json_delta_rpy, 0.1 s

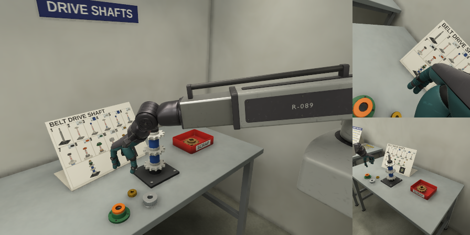R 546 490 162, 1 -2 -100, 89 45 0, 58, tips 15 11 122, 23 84 123, 6 84 123, -9 31 78, -19 32 70. Base. Camera -82 680 560, 79 -51 -33, -55 -84 -1

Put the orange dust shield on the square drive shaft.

{"arm": {"position": {"x": -7.7, "y": 10.7, "z": -20.6}, "rotation": {"roll": 0.2, "pitch": -0.1, "yaw": 0.4}}}
